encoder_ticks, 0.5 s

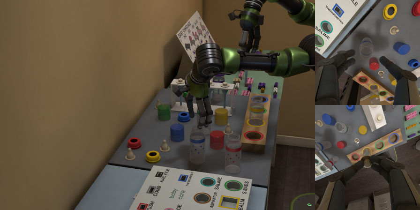R joints -42 17 108 17 -88 157, 441 147 300, 1 0 -100, -33 -94 0, 15, tips 0 -16 145, 12 15 147, -12 16 147. L joints 29 18 82 39 -90 106, 561 411 159, 0 0 -100, 67 -74 0, 56, tips 0 37 145, 12 -37 147, -12 -36 147. Torso joints 765. Base. Camera 280 1614 831, 29 -85 -45, -95 -30 -5
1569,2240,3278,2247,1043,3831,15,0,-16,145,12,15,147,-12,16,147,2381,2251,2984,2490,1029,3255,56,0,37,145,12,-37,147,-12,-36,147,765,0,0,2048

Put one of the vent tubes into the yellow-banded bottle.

1509,2194,3285,2210,1094,3873,0,0,-5,141,12,6,144,-12,6,144,2380,2251,2983,2489,1030,3256,57,0,38,145,12,-37,147,-12,-36,147,765,0,0,2048
